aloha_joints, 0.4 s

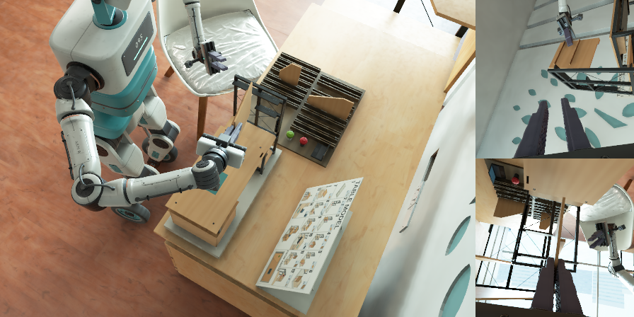R joints 82 57 -72 86 141 -69 -65, 515 -141 400, 4 90 -44, -100 5 1, 4. L joints 12 63 -77 101 46 82 84, 355 201 250, 59 -57 58, 37 -45 -81, 22. Torso joints 381. Base. Camera 693 -792 1457, -12 46 -88, 95 31 3
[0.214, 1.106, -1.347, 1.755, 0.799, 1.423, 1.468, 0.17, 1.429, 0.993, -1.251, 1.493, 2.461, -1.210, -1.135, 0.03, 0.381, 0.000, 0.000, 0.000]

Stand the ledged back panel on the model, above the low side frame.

[0.178, 1.248, -1.370, 2.010, 1.068, 1.318, 1.821, 0.17, 1.530, 0.860, -1.255, 1.295, 2.330, -1.210, -1.008, 0.00, 0.381, 0.000, 0.000, 0.000]
